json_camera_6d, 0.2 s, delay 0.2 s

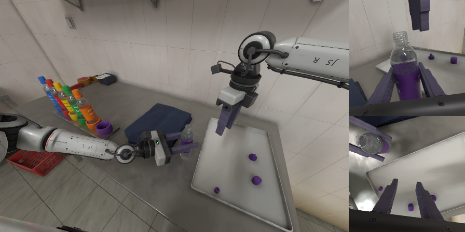R 183 45 428, -1 76 65, 80 -38 46, 43. L 74 99 492, 92 -10 38, 36 60 -71, 51. Base. Head 14 40. Camera 505, 0 -77 -64
{"right": {"position": [0.183, 0.045, 0.428], "rotation": [-0.599, -0.520, 0.609, 0.800, -0.383, 0.461], "gripper": 0.043}, "left": {"position": [0.074, 0.099, 0.492], "rotation": [0.155, -0.792, -0.591, 0.362, 0.602, -0.712], "gripper": 0.051}, "base": [0.000, 0.000, 0.000], "head": [0.239, 0.700]}

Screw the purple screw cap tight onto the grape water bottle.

{"right": {"position": [0.276, 0.095, 0.465], "rotation": [-0.920, -0.253, 0.301, 0.393, -0.593, 0.703], "gripper": 0.043}, "left": {"position": [0.074, 0.100, 0.492], "rotation": [0.156, -0.793, -0.588, 0.363, 0.600, -0.713], "gripper": 0.049}, "base": [0.000, 0.000, 0.000], "head": [0.242, 0.700]}
